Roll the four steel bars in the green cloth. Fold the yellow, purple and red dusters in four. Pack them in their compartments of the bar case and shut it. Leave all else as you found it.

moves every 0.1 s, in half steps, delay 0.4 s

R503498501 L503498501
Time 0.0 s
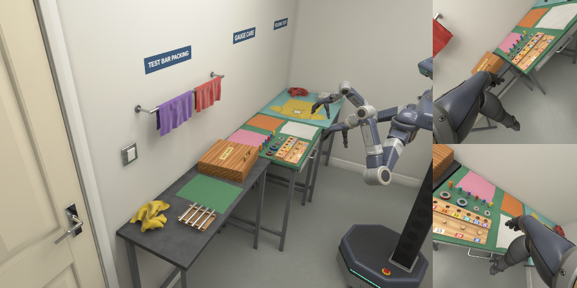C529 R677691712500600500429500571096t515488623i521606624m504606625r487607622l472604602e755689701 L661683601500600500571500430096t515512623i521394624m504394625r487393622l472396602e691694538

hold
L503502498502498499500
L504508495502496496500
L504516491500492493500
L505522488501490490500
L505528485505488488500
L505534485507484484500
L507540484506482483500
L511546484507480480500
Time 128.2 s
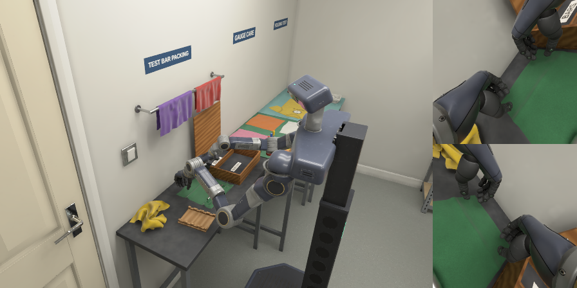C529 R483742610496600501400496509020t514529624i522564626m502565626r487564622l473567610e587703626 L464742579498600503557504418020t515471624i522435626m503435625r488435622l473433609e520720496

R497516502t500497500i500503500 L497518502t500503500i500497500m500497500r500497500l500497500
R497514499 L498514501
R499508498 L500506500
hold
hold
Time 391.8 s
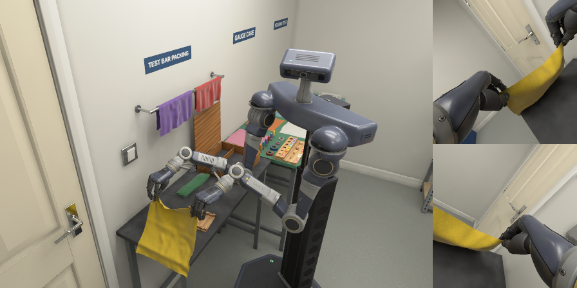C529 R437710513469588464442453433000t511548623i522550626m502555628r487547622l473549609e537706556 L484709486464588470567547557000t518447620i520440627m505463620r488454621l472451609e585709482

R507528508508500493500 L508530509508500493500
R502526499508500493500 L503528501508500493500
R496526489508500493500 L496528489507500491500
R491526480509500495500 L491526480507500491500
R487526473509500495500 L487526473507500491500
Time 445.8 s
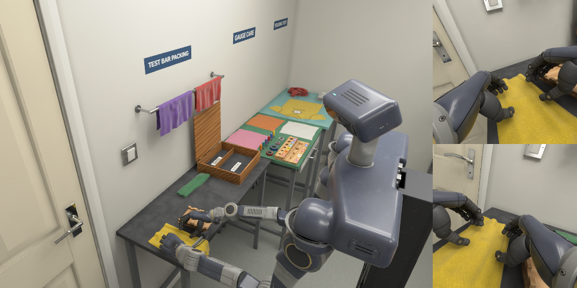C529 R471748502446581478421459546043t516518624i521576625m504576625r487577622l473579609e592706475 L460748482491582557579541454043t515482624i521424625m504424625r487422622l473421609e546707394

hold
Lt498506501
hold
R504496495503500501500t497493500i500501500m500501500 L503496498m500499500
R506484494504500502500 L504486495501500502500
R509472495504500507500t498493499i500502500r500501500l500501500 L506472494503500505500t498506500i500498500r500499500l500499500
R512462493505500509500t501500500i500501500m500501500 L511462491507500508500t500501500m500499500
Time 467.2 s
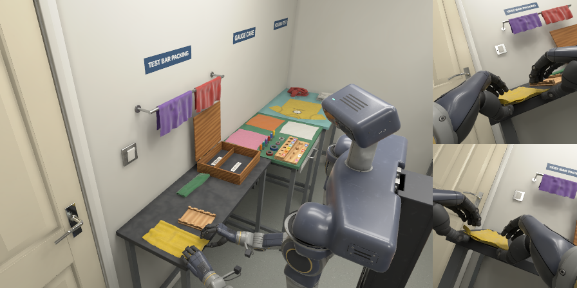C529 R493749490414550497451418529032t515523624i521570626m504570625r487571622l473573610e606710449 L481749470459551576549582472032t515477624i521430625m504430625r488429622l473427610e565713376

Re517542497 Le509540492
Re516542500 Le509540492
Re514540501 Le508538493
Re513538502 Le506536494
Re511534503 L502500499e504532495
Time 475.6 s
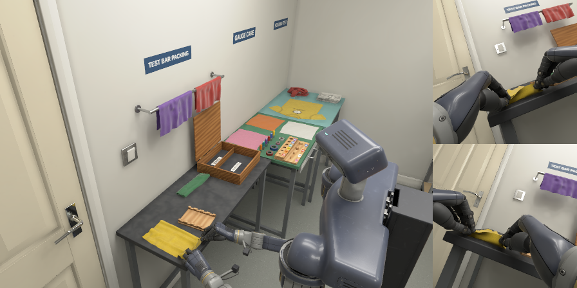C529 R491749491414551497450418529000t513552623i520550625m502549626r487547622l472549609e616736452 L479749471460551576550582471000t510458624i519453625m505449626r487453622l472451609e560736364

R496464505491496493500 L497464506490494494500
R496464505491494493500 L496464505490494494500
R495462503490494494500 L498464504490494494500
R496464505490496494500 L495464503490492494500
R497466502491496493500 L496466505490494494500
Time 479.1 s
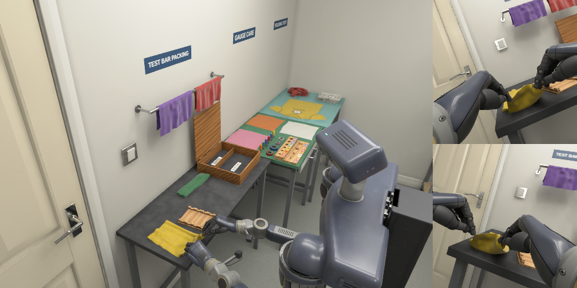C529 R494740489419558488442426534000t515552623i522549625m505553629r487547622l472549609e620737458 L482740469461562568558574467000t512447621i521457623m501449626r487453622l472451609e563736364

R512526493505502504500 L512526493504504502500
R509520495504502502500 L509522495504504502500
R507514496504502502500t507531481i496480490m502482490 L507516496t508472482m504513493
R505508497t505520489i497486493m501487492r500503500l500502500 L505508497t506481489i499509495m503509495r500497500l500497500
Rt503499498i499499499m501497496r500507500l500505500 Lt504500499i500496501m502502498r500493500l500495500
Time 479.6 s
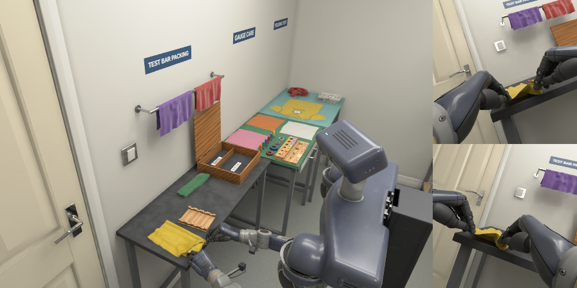C529 R498748487417555494446422532000t514554622i522548625m503554629r487547622l472549609e620734446 L486748467461557573555578469000t512447621i521457623m501449626r487453622l472451609e570735364

Rt502485502i499507500m501505498r500511501l500508500 Lt504514503i501487503m503494500r500494499l500491500
Rt502480503i499509501m502506498r500508500l500507500 Lt504515504i501486503r500495500
Rt502476505i499509501m502505498l500505500 Lt503515504m502497499r500495500l500495500
Rt502473507m502505500
Rt504471507 Lt504514504r500497500l500499500
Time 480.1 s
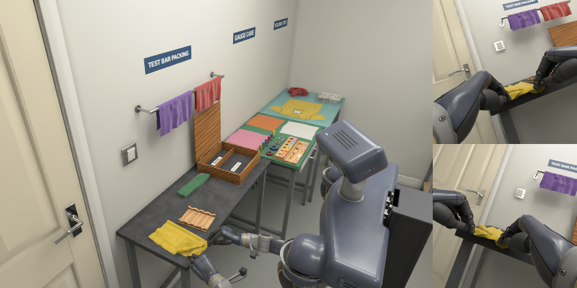C529 R499751487416554496447421531000t514555620i522548624m502552627r487551622l472553609e618732442 L487751466462555574554579469000t511448621i520457622m502447626r488449622l473447609e571735363

Rt504466508i501512504m502507501r500503500l501503500 Lt504516504i501485504m500498499r500496500l500497500
R500498500t506480505i500512503m500503500 L500498500t504517505m500498500
R498496501t500501500i500507501m499503500r500504500l500505500 L498496501i501486504m500498500r500497500l500497500
R499494503t498508499r500503500 L499494503t503509502i500492502m500497501r500497500l500496500
R499494503t498504499i500505500m500503500r500505500l500505500 L499494503t501505500m500496500r500497500
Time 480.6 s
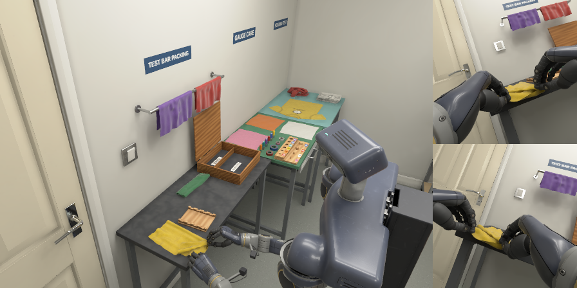C529 R499751487416554496447421531006t514535623i521552624m505559625r487558622l472559609e618732442 L487751466462555574554579469000t511449620i520456621m504442625r488443621l473441609e571735363

R498494501 L498494501t500505500i500495500m500495500r500496500l500496500
R498494501t500498500i500504500m500503500r500504500l500504500 L498494501t500503500i500498500m500498500
R498494501t500497500i500504500m500503500r500503500l500504500 L498494501t500505500i500495500m500496500r500495500l500495500
R498494501 L498494501
R498494501i500501500 L499494503
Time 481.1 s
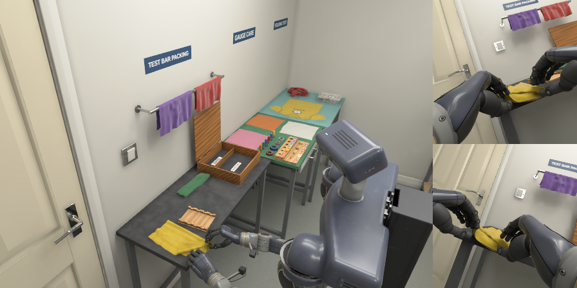C529 R498750487416554495447421531019t515529625i521563625m504564625r487564622l472566609e618733443 L486750467462555574554579469015t515468624i521438626m504438625r488437621l473435609e570735364

R501494502 L499494503
R501496502 L500496500
R502498499
R507500496 L507498496
R512498493 L512498493
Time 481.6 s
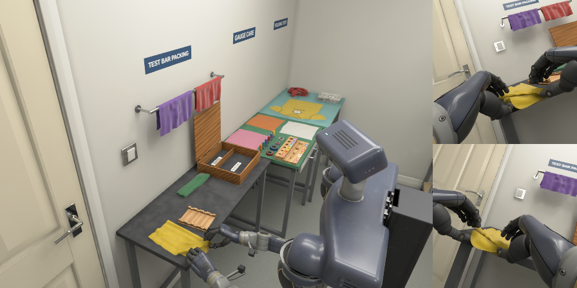C529 R497749487416554495447421531026t515526625i521567625m504567625r487568622l473570609e618733444 L485749467462555574554578469025t515474624i521433626m504433625r487432621l473430609e569736364

R517498490 L517500490
R521498488 L522500490
R522498487 L523498489
R522500487 L525498488
R522500487 L525498488
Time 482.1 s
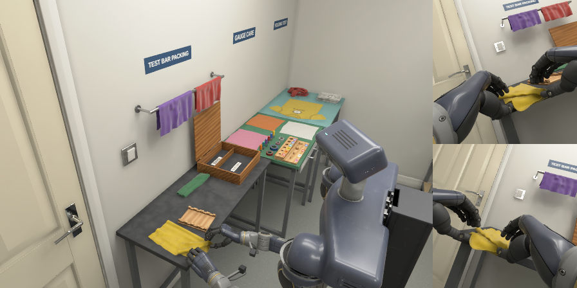C529 R498748487416554496447421531026t515526625i521567625m504567625r487568622l473570609e619733443 L486748466462555574554579469026t515474624i521433626m504433625r487432621l473430609e570735363

R521500488 L521500488
R513500495 L512500493
hold
hold
R502498499
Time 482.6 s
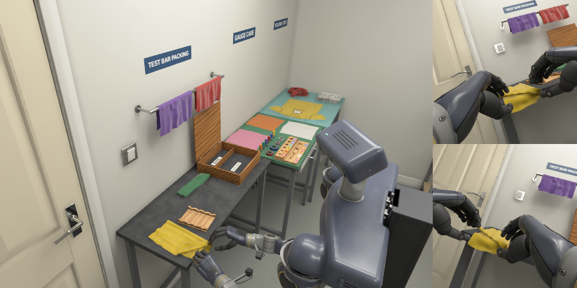C529 R504748483416554496447421531026t515526625i521567625m504567625r487568622l473570609e621729436 L492748463461555574554579469026t515474624i521433626m504433625r487432621l473430609e575733359

hold
R502498499t500499500i500501500m500501500r500501500 L502496499t500501500i500499500m500498500r500499500l500499500
R495488503499498498500 L498490501498500497500
R487478510495498496500t500498500i500502500m500503500r500502500l500502500 L494482501494498494500t500503500i500497500m500497500r500497500l500497500
R479470515493498492500m500502500 L490472503492498491500t500503500
R472462516493496492500t500497500i500503500m500503500r500503500l500503500e500524560 L486466504489498485500t500504500i500497500m500497500r500497500l500497500
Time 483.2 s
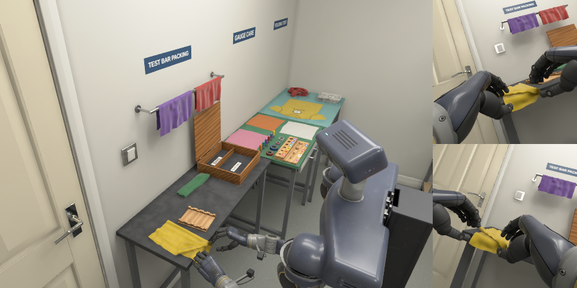C529 R505748483416554496447421531026t515526625i521567625m504567625r487568622l473570609e622729434 L493749463462555574554578469026t515474624i521433626m504433625r487432621l473430609e576733359

R467458519490496492500e492526570 L482462506486498485500t500504500i500496500m500496500r500497500l500497500
R465460523490498492500t500497500i500503500m500503500r500503500l500503500 L481460507486496485500i500497500m500497500
R468466521491498493500l500503500 L483466507489496485500t500504500i500495500m500496500r500495500l500495500
R475476517491498493500t501498500i500502500r500502500l500502500 L488474507490498487500i500497500
R479484515491498493500i500501500r500501500 L490478506489498490500t500501500i500500499m501500500r500499500l499500500
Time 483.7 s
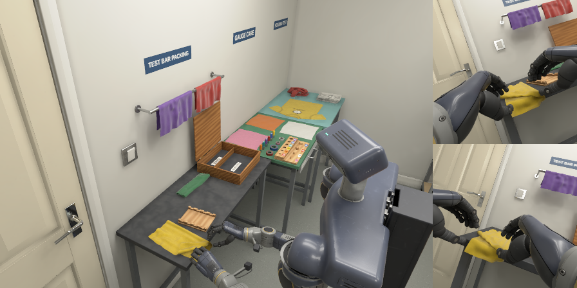C529 R499742486420559490442426533032t514524624i521570625m504570625r487571622l472573609e622734448 L490742463466564569561571464034t515478624i521429626m504429625r487428622l473426609e567733356

R474490520493498492500t500498500i500502500m500502500r500502500l500502500 L485480506489498490500t500504500i500497500m500496500r500497500l499497500
R465492523490498492500t500499500i500501500m500501500r500501500l500501500 L480482509487496487500t500501500i499500500m500499500r500501500l499500500
R454492525489498493500t500498500i500501500m500502500r500501500l500501500 L479486512485496483500t500506500i500494500m500494500r500494500l500495500
R451496527489498493500t500499500m500501500 L479492512483498482500t500501500i500499500m500499500r500499500l500498500
R447502529490498494500t500499500i500501500r500501500l500501500 L478494513480498482500t500506500i500493500m500494500r500493500l501496500
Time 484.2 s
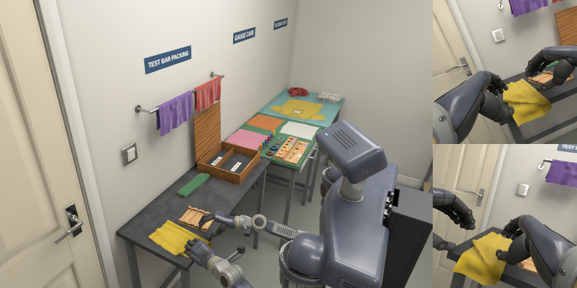C529 R492735490424563484436432536037t515521624i521573625m504573625r487574622l472575609e620738467 L486736465473574562569559460042t515482624i521425625m504425625r487423622l473422609e561735360

R446506530490498494500t500499500 L476494514478498483500t501500500i500499500m500499500r500499500l500497500
R446508530490498492500i500501500m500501500r500501500l500501500 L476494514479498484500t500507500i500494500m500494500r500494500l500494500
R445510528490498492500 L476494514479498484500t500501500i500501500m500499500r501500500l500498500
R445512525490498494500t500499500i500501500r500501500l500501500e446456562 L473494513478498483500t500507500i500493500m500493500r500493500l500495499
R449514523490498494500e448450558 L472494516478498483500t500501500i500499500m500499500r500499500l501499500
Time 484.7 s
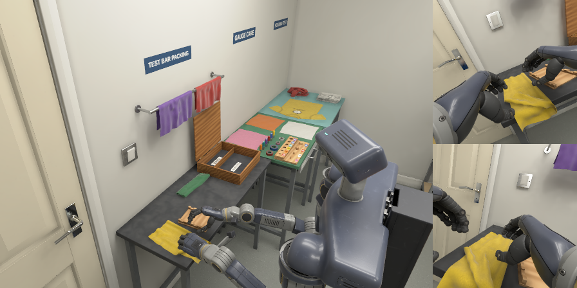C529 R479735497430567477430440540040t515519624i521574625m504575625r487575622l472577609e610734493 L481734468484585550579541454051t515486624i521420625m504420625r487420622l472418609e566737391

R455516522491498493500t500499500 L472494516479498484500t500507500i500492500m500493500r500493500l500496499
R462518518491498493500 L472496516481498483500t500502500i500499500m500499500r500499500l500499500
R470522513493498492500 L472496516482498485500t500507500i500494500m500494500r500494500l500496499
R479528508 L474496515483498487500t500502500i500499500m500499500r500499500l500499500
R486530504498500497500 L479496512484498489500t500505500i500495500m500495500r500495500l500496498
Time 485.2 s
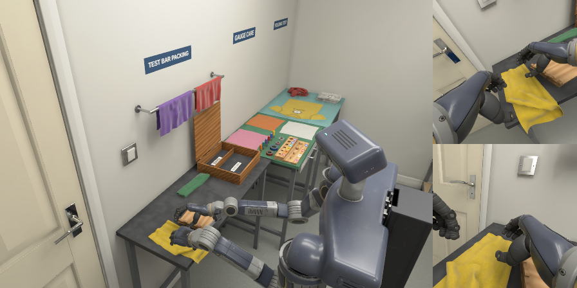C529 R464738504435569469425449543043t515518624i521576625m504576625r487576622l472578609e595723510 L474733471499595531584518449064t515492624i521414626m504413626r488413622l472411609e560726419

R492530502e464432537 L484498509488498491500
R498518504e470438532 L491498505
R501506502e482468513 L496498500499500498500
Re494490501
hold
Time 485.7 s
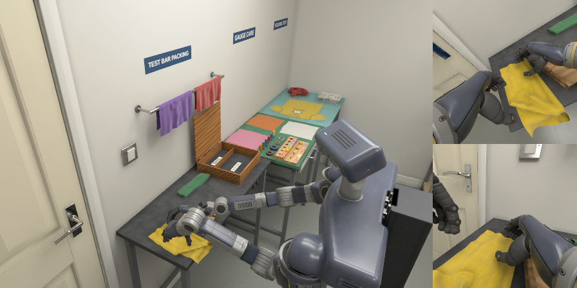C529 R456746507440571464422456544043t515518624i521576625m504576625r487576622l472578609e584709520 L467732475512598515586497449074t515498625i521409626m504408626r488408622l473407608e549715432

Rt498498500 L502500499
hold
hold
Rt498497500 L503508498
L506516499
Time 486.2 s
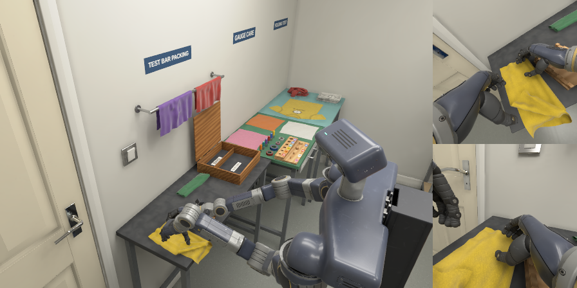C529 R455748508440571464422456545042t516519624i521576625m504576625r487576622l472578609e581701524 L466732476515598512586493450080t515501624i521406626m504406626r488405622l473408608e546713434

Rt497497500 L510524501
L511530503
Rt497497500 L513536502
Rt497496500 L512538500498498501500
L511540498
L508534498500500500500
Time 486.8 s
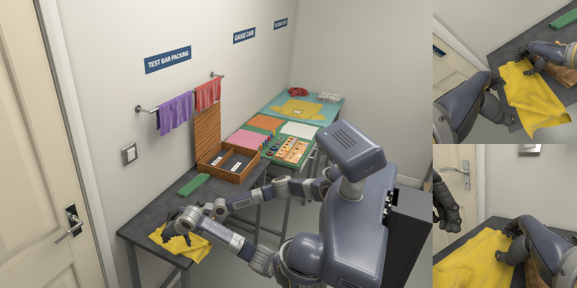C529 R455748508440571464422456545042t516518624i521576625m504576625r487576622l472578609e581701524 L467736477515598512586493450080t515501624i521406626m504406626r488405622l473408608e549715432

L505528497
L505520497
L507510496
Rt497496501 L510502494
L513500490
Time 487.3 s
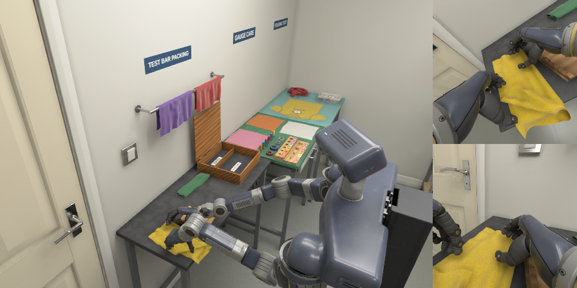C529 R455748508440571464422456545043t515518624i521576625m504576625r487576622l472578609e581701524 L469746477514598511587493450080t515501624i521406626m504406626r488405622l473408608e551719428

L516498488
Rt497495500 L518498487
L520498486
L521500485
Rt496495500 L521498485
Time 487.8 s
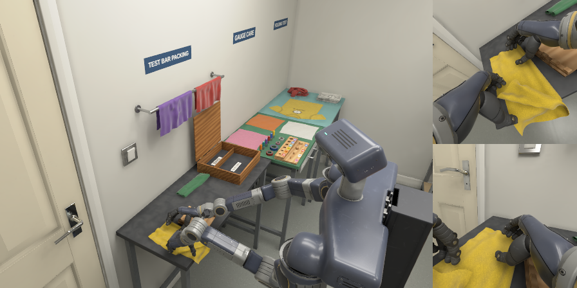C529 R455748508439571464422456545043t515518625i521576625m504576625r487576622l472578609e581701524 L471749476514598511586493450080t515501624i521406626m504406626r488405622l473408608e553721426

L521500485
L520500486
L521500485
L521498485e514506492
Rt497494500e498498501 L521500485
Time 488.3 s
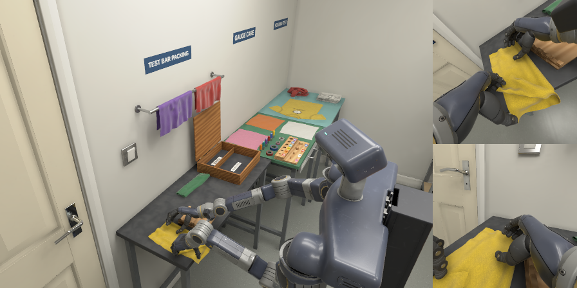C529 R455748508439571464422456545043t515518625i521576625m504576625r487576622l472578609e581701524 L477749472514598512587493450080t515501624i521406626m504406626r488405622l473408608e557724422

L518498487
L511498491
hold
Rt497495499
hold
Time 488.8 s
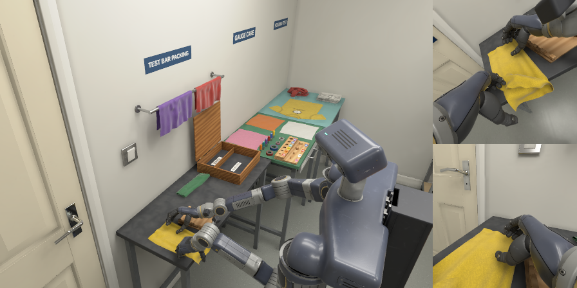C529 R455748508439571464422456545043t515518625i521576625m504576625r487576622l472578609e581701524 L482749469514598512587493450080t515501624i521406626m504406626r488405622l473408608e561727418

L503500498
L509500492
L518500487
Rt497496501 L521500485
L521498485
L520498486
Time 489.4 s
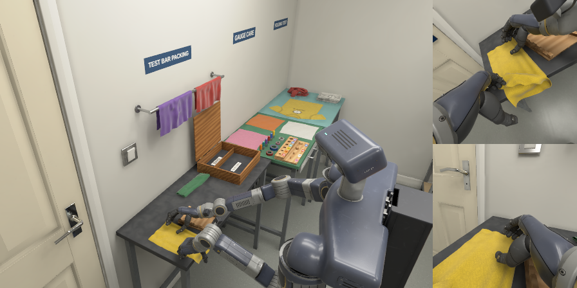C529 R455748508439571464422456545044t515517624i521576625m504576625r487576622l472578609e580701524 L484749468514598511586493450080t515501624i521406626m504406626r488405622l473408608e562728417

L519500484
L521502485
L521504485
L520506486
Rt497496500 L517508485
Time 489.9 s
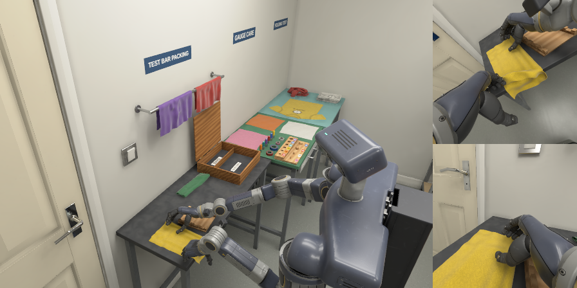C529 R455748508439571464422456545044t515517624i521576625m504576625r487576622l472578609e580701524 L489749464514598512587494450080t515501624i521406626m504405626r488405622l473408608e565731411

L520508486
L520510486
L518510487
L516510488
Rt497497500 L516510488
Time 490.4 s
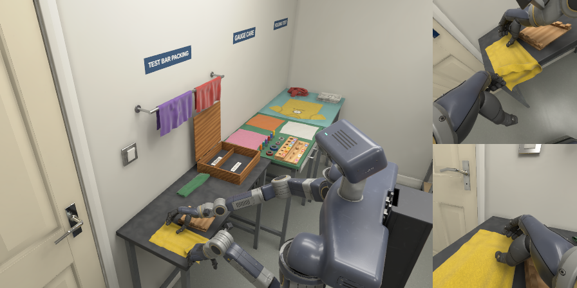C529 R455748508439571464422456545044t515517624i521576625m504576625r487576622l472578609e580701524 L494750461514598512587493450080t515501624i521406626m504405626r488405622l473408608e567734404

L515512489
L511510491
L509506495
L508496498
L508486498
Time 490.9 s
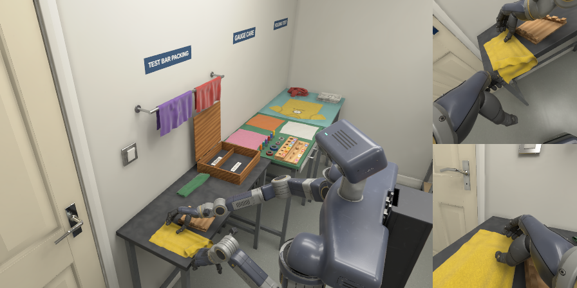C529 R455748508439571464422456545044t515517624i521576625m504576625r487576622l472578609e580701524 L499753458514598512587493450080t515501624i521406626m504405626r488405622l473408608e567736394

L510476497
L510472497
Rt498497501 L510468497e509494527
L510470497
L510474497
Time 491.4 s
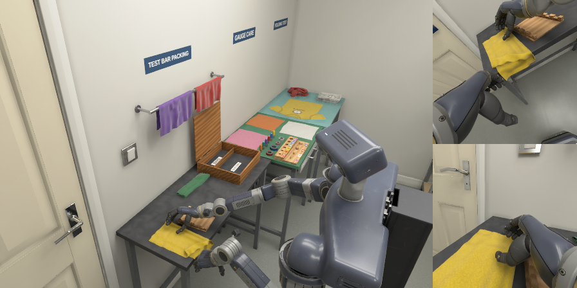C529 R455748508440571464422456545044t515517624i521576625m504576625r487576622l472578609e580701524 L501753456514598512587493450080t515501624i521406626m504405626r488405622l473408608e567737390

L507482496
L502490496
Rt498496499
hold
hold
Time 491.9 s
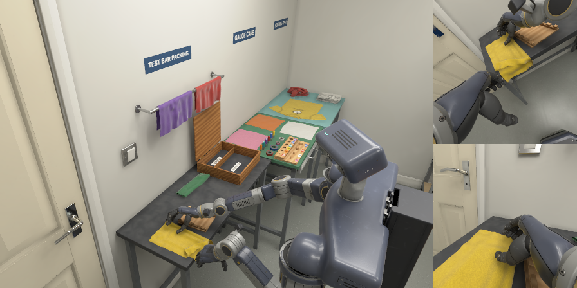C529 R455748508440571464422456545043t515518625i521576625m504576625r487576622l472578609e580701524 L503745456514598512586493450080t515501624i521406626m504405626r488405622l473408608e568736395

L493490504504500500500i500499500r500501500l499497499
Rt498497500 L484480509508500502500t501494501i500502500m500501500r500502500l499499500
L476474514511502507500t500497500m500503500l499499500
L469468518514502508500t500493501i500503501m500502500r500504500l500502501
L461466521517500509500t501481500i500510501m500506500r500503500
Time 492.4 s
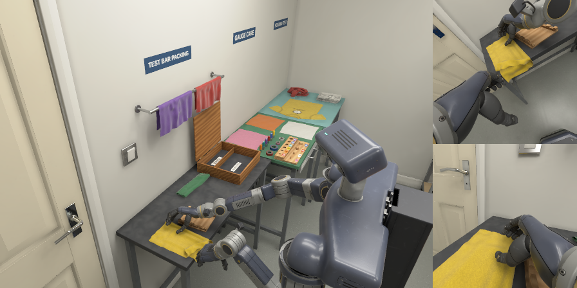C529 R455748508440571464422456545044t515517624i521576625m504576625r487576622l472578609e580701524 L503744456514598512586493450080t515501624i521406626m504405626r488405622l473408608e569736396

L459466524518500510500t500498500i500503500r500504500l500503501
L457474525519500512500t500503499i500499499
Rt498497501 L455482526520500511500t499506499i500499499m500503500r500503500l500503501
L452490526517500509500i500502499
L451498527514502508500t500498500i500504500m500503500r500503500l500503500
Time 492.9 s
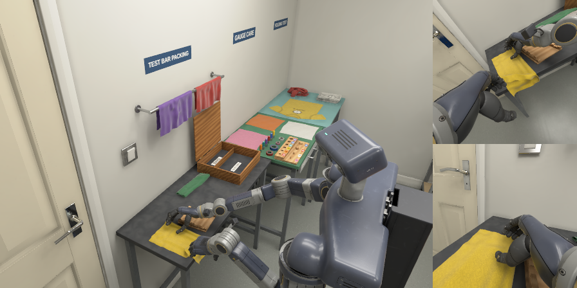C529 R455748508440571464422456545044t515517624i521576625m504576625r487576622l472578609e580701524 L494736461508597524586505449060t515487626i521413627m504410626r488410622l473408608e567734404

L449502532513502506500t500496500i500501500e484486532
L447504531511500507500t501487499i500506500m500504499r500503500l500502500e482482536
Rt497497500 L447504531511500507500t500498500i500502500m500501500
L446504534511502507500t501489499i500508500m500505500r500503500l500503500
L446506534511502507500t500504500i500501500m500502500
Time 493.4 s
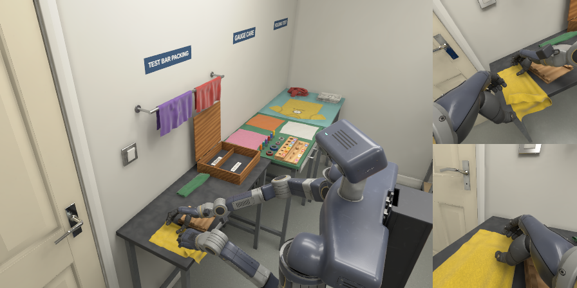C529 R455748509440571464422456545044t515517625i521576625m504576625r487576622l472578609e580701524 L481733470501593538584520450062t515492625i521414625m504415626r488414622l473413609e564731410

L446508534512502505500t500502500i500502500m500503500r500503500l499502500
L448510533512502505500l499501500
L449510532511500507500t500501500m499500500r500503500l500503500
Rt497497499 L453512530511500507500t500494500i500503500m500501500
L456512528510502506500t500497500m500503500r500503500l500502500e471482517
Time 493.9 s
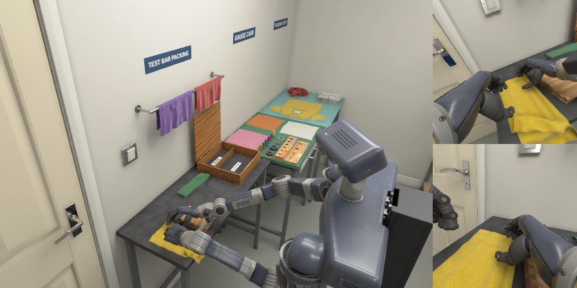C529 R455748509440571464422456545044t515517625i521576625m504576625r487576622l472578609e580701524 L466734479497588547582529451049t515483624i521420625m504419625r488418622l473417609e557727419

L460518526509500507500t500491499i500505499l500501500
L464526526508500505500t499500500i500502500r500502500l500502500
Rt497498500 L474536520505500504500t500501500m500501500
L485542511l500501500
Rt497498501 L495540503501500502500
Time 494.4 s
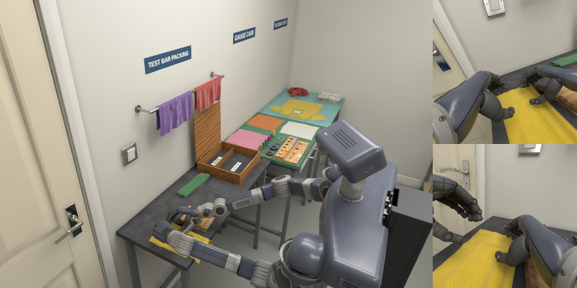C529 R455748508440571464422456545044t515517624i521576625m504576625r487576622l472578609e580701524 L451738489493582556580539454043t515481624i521423625m504422625r488422622l473420609e547721424

L500530500t500501500
L502516499
hold
hold
R505502492 L505504497
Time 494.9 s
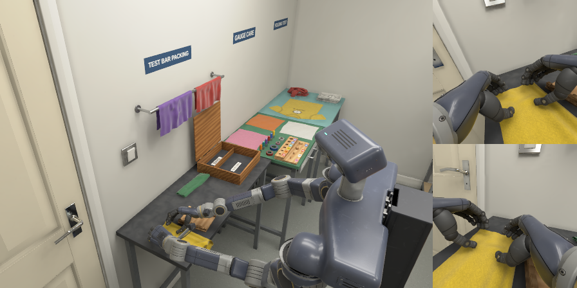C529 R455748508440571464422456545044t515517624i521576625m504576625r487576622l472578609e580701524 L446748492491581558579541454043t515482624i521424625m504423625r488423622l473421609e543721423

R508502490 L509502495t499502501
R512502486e525556471 L512502493t498503501
R517502485e530568459 L516502491t498504501
R521502488t499495500e527556463 L519502489t498505500
R521502488t499494500e522540471 L521502488t497506500
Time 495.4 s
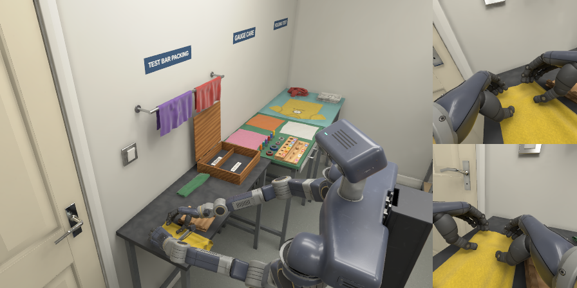C529 R456748508440571464422456545042t514519625i521576625m504576625r487576622l472578609e581702524 L447748492491581558579542454041t516480624i521424625m504423625r488423622l473421609e543722423

R520502486e520530474 L518502487
R520502486t499494500e519526477 L518504487t498506500
R520504486e518522480 L521504488500500500500t498506500
R520504486t499494500e518520483 L520504486
R519502484e517518485 L518504487t498507500
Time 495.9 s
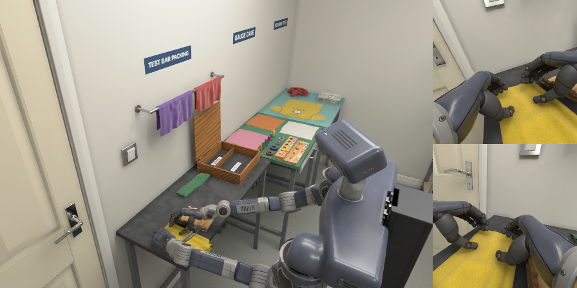C529 R460748506439571464422456545042t515519624i521576625m504576625r487576622l472578609e588716516 L451748490491581558579542454042t516481624i521424625m504423625r488423622l473421609e547724421

R520504486t498494500e516518484 L518504487
R520504486500502500500e516516484 L521504488t497507501
R520504486e516514484 L521504488
R518504487t497494500e513514487 L519506489498500501500
R515504489e512512488 L517506490
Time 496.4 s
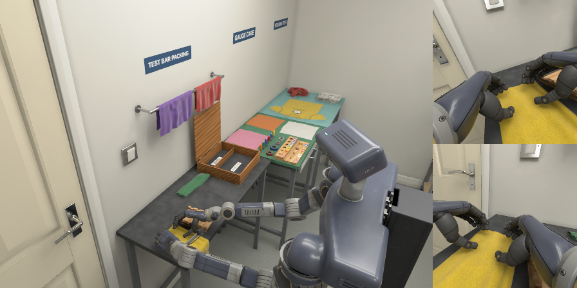C529 R464748503439571464422456545043t516518624i521576625m504576625r487576622l472578609e593722510 L455748487490581558579542455043t515482624i521424625m504423625r488423622l473421609e551727418

R513504490 L513506490t498507500
R509504492t497493501 L509506492
R506504494 Lt497508500
Rt496493501 L505506497
Lt497508500
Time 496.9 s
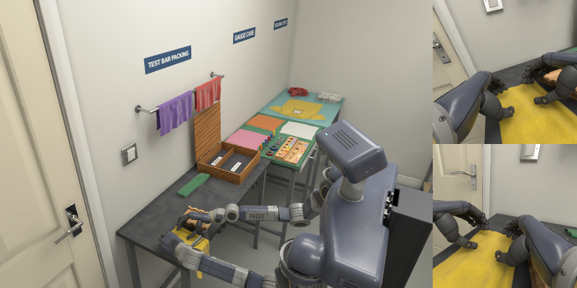C529 R469748500439571464423456546043t516518624i521576625m504576625r487576622l472578609e598726506 L459748484490581558579542455042t515481625i521424625m504423625r488423622l473421609e555729414

hold
Lt497509500
hold
hold
hold
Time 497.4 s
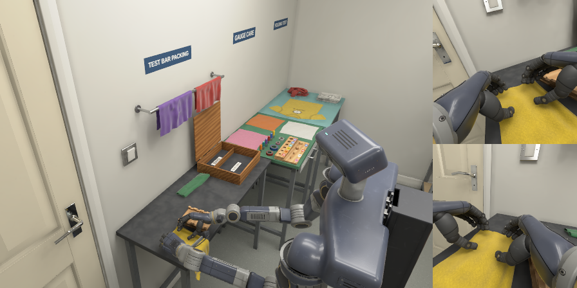C529 R469748499439570464423456545043t515518625i521576625m504576625r487576622l472578609e599727505 L460748484490581558579542455043t515482624i521424625m504423625r488423622l473421609e556730413

hold
hold
hold
hold
Rt496492500
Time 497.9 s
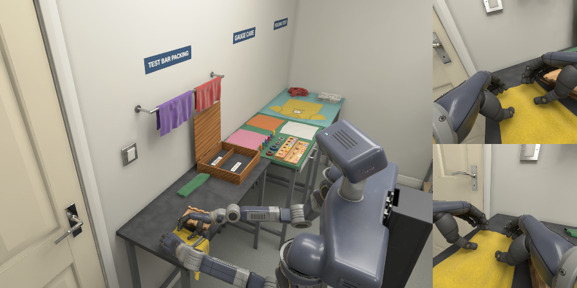C529 R469748499439570464423456545043t515518625i521576625m504576625r487576622l472578609e599727505 L460748484490581558579542455044t515482624i521424625m504423625r488423622l473421609e556730413

hold
hold
Lt497509501
hold
hold
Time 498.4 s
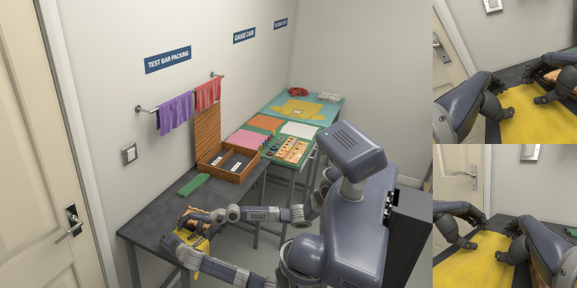C529 R469748499439570464423456545043t515518625i521576625m504576625r487576622l472578609e599727505 L460748484490581558579542455044t515482624i521424625m504423625r488423622l473421609e556730413

Rt496492499
hold
hold
Lt497509500
hold
Rt496493501
